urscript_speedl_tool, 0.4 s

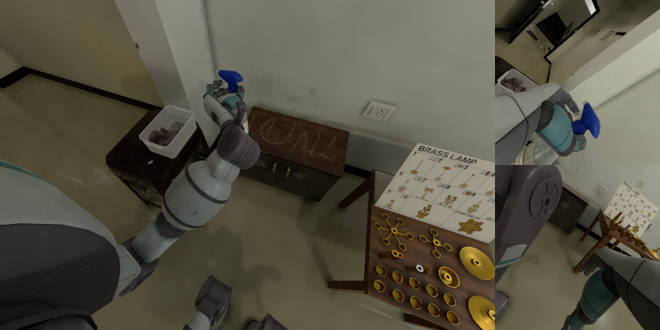R 226 872 -282, 0 100 0, 50 -1 87, 119, tips 21 -14 152, 30 130 154, 6 130 155. L -51 382 528, 36 9 93, 93 -8 -35, 37, tips 20 -31 153, 30 -100 154, 5 -76 155. Base. Head 30 58. Camera 1213, 0 85 53, 100 0 0

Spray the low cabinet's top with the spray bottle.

speedl(in_tool([0.000, 0.000, 0.000, 0.00, 0.00, 0.00]), a=5) # right
rq_move(0) # right
set_thumb([0.000, 0.000, 0.000]) # right
set_index([0.000, 0.000, 0.000]) # right
set_middle([0.000, 0.000, 0.000]) # right
speedl(in_tool([-0.135, 0.200, 0.009, -0.61, 0.00, -0.15]), a=5) # left
rq_move(208) # left
set_thumb([0.000, 0.000, 0.000]) # left
set_index([0.000, 0.000, 0.000]) # left
set_middle([0.000, 0.000, 0.000]) # left
set_base([0.000, 0.000, 0.000])
set_head([0.00, 0.00])
